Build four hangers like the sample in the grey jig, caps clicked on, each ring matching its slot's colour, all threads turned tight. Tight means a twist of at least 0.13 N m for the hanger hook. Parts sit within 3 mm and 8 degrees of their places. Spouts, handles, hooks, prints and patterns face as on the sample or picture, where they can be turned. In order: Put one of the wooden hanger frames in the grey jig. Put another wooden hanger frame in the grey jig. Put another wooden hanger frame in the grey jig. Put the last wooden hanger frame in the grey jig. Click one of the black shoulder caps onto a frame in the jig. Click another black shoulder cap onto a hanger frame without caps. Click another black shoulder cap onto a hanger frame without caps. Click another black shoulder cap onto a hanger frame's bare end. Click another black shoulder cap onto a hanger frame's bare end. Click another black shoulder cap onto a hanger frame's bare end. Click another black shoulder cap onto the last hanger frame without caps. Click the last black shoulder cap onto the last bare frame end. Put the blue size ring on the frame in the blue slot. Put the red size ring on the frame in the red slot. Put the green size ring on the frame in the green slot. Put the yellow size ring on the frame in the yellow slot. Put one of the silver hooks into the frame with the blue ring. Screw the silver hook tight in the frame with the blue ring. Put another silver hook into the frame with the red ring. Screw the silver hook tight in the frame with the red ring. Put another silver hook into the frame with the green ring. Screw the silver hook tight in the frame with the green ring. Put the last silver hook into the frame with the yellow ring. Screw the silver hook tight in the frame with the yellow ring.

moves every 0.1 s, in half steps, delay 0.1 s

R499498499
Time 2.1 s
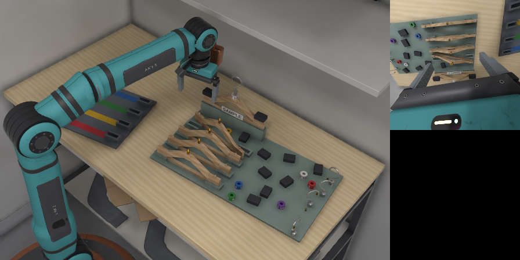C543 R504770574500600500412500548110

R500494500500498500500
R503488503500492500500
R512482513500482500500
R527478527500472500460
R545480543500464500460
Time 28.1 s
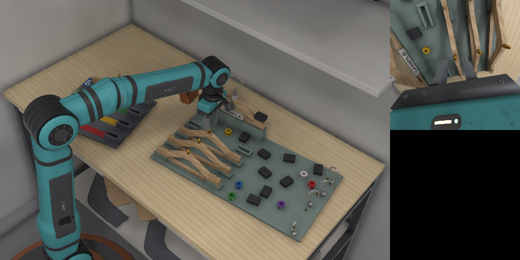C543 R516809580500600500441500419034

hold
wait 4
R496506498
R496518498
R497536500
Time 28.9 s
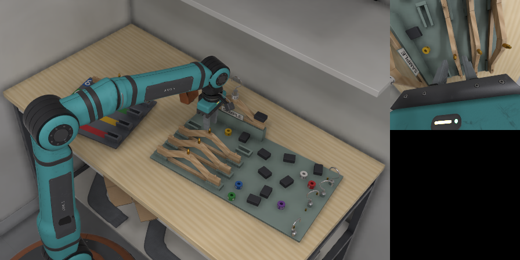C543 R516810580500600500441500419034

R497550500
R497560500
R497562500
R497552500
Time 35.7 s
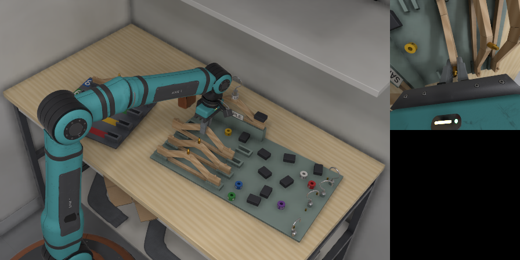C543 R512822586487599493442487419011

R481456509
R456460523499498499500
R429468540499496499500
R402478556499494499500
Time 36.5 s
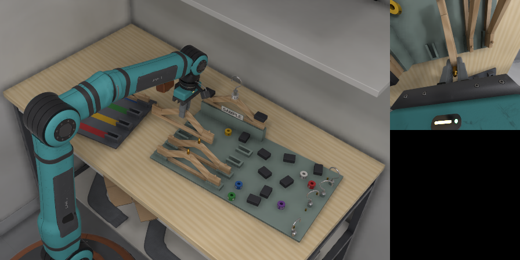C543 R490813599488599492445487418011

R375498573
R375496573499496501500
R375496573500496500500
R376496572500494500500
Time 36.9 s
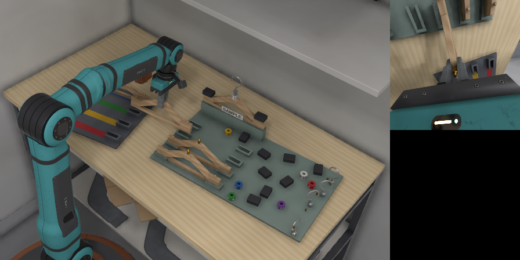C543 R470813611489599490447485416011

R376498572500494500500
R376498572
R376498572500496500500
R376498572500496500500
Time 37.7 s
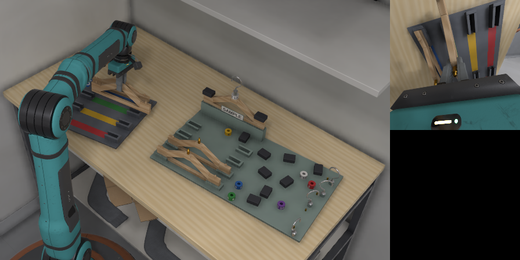C543 R431814635491599488452485414011

R443518533
R469514517
hold
hold
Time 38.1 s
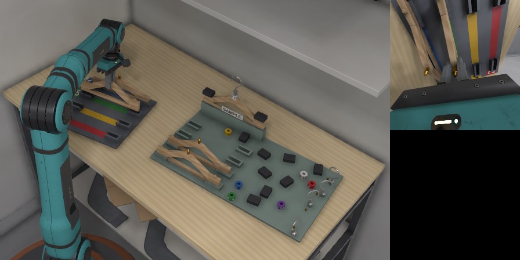C543 R421817641491599487453484413011

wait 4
R503498497
R504498496
hold
hold
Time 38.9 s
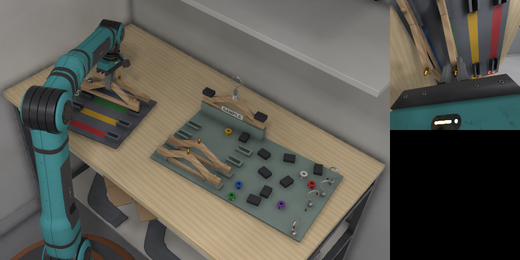C543 R422818641491599487453484413011

R500496497
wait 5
R499504499
R499510499
R500512497
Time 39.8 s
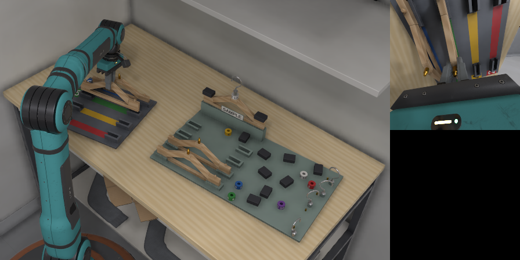C543 R422818641491599487453484413011

R500508497
R502502496501498499500
R502500496
R502500496500500497500
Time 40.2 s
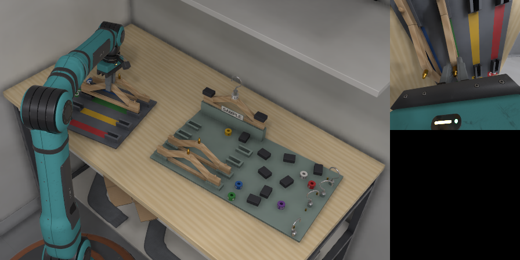C543 R422820641491599487453485413011

R501500499
R501500501500500497500
R501502501504500496500
R499504496515500492500
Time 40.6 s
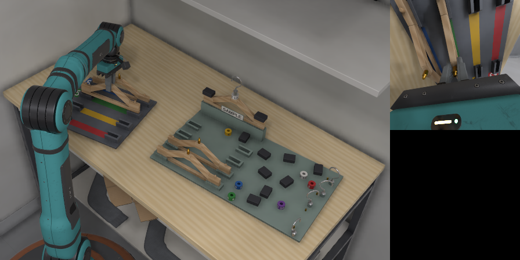C543 R422820641493599487453485413011

R496508490522500488500
R494512487522500488500
R495516488517500492500
R496516493510500496500
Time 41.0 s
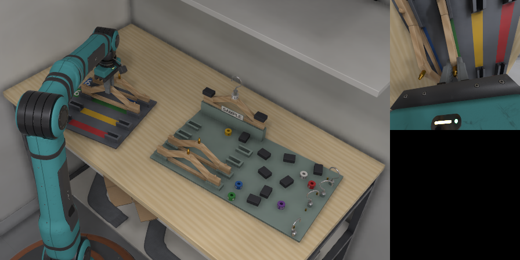C543 R421822640498600497453497412011

R497514494506500497500
R499508496
hold
hold
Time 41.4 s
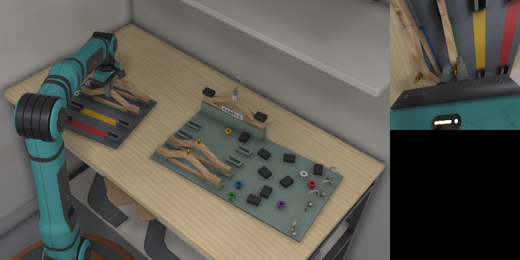C543 R421825639500600501453500412011

hold
R500498497500500500519
hold
hold
hold
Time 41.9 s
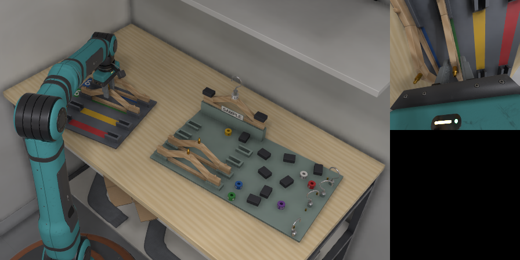C543 R421825639500600501453500412030

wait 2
R500482500
R501466499
R506442492
R516430482
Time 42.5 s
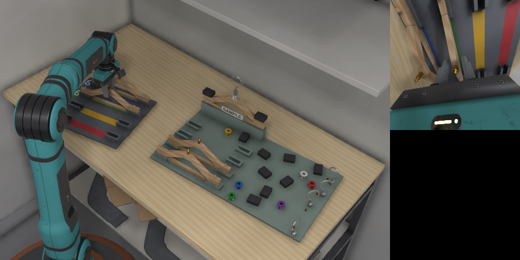C543 R421823639500600500453500412030

R541430462500502500500
R571442441500504500504
R594458422500506500500
R608472410500506500500
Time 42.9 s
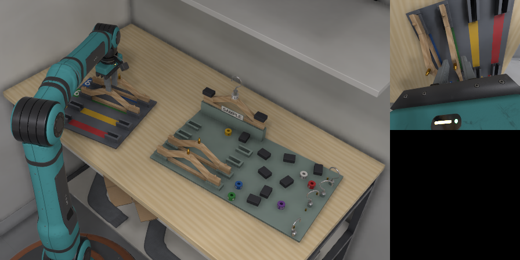C543 R426812634500600500452500412034

R611484405499506499500
R612492403499506499500
R614496405499506499500
R614498405
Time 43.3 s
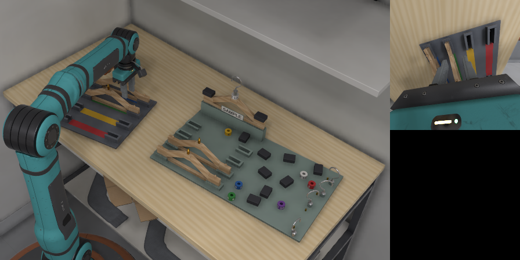C543 R444809620499600501449500414034

R614500405499504499500
R614500405499506499500
R614498405
R615498404499506499500
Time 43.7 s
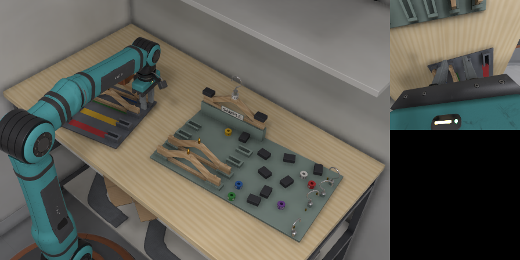C543 R462809604499600501447500415034

R615500404
R615500404499506499500
R614500405
R614500405500506497500
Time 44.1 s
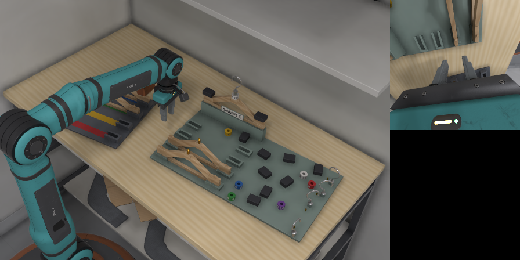C543 R481809589499600501444500417034

R609500406
R602500413499504499500
R583498430499504499500
R559498449
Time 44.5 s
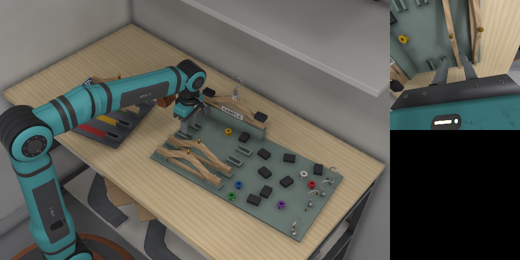C543 R499809574499600501442501419034

R533500470
R515500487
hold
hold
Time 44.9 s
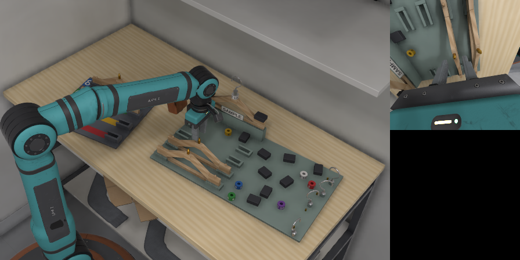C543 R506809567500600501441500419034

R499496499
hold
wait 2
R496498501
hold
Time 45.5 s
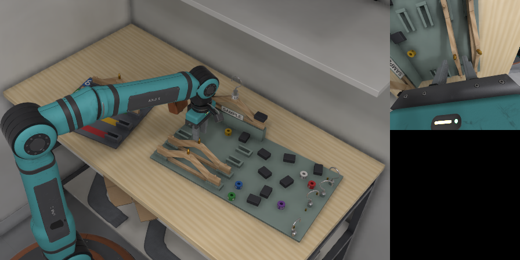C543 R507809567500600500441500419034

hold
hold
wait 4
R496506498
R496518498
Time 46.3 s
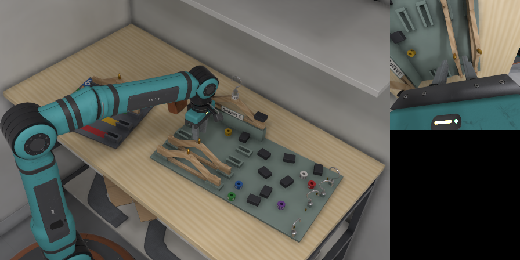C543 R506809567500600501441500419034

R499536499
R499550499
R499560499
R497562500
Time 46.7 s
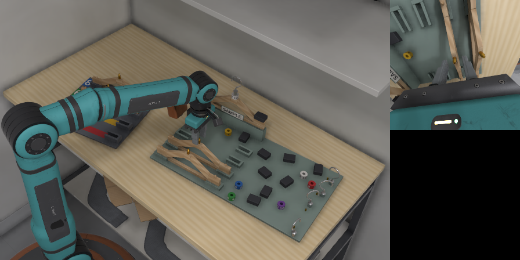C543 R506816567500600500441500419034

R497552500
R497538500
R499522499
hold
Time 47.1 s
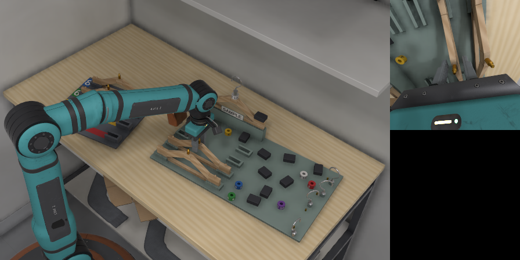C543 R506824567500600500441500419034

hold
hold
R497498500500500500466
hold
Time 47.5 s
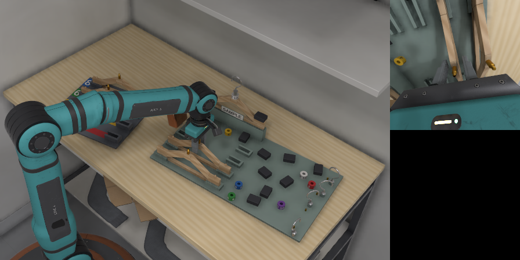C543 R506825567500600501441500419030

hold
hold
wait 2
R499484499
R497468500
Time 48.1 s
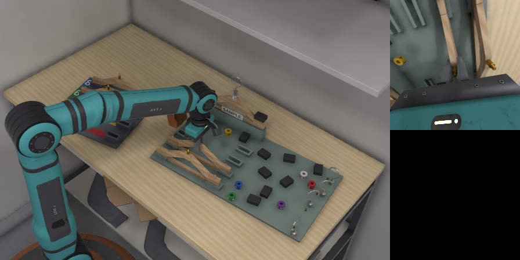C543 R506825567500600500441500419011

R487450506500498500500
R471440516499498501500
R439444534497496503500
R410454550496496504500
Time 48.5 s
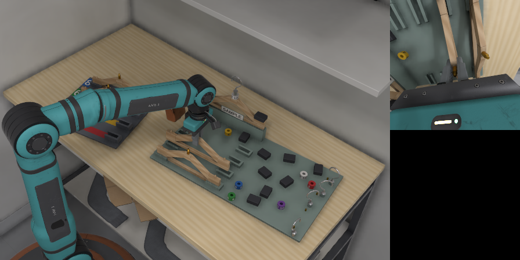C543 R504818569499600500442500419011

R388468564496496504500
R379478569496496504500
R375488570496494504500
R373492572
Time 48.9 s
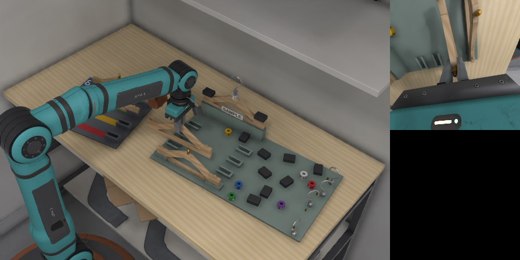C543 R487813579498600497444496418011

R373496572497494506500
R373498572
R373498572497496506500
R373498572497496506500
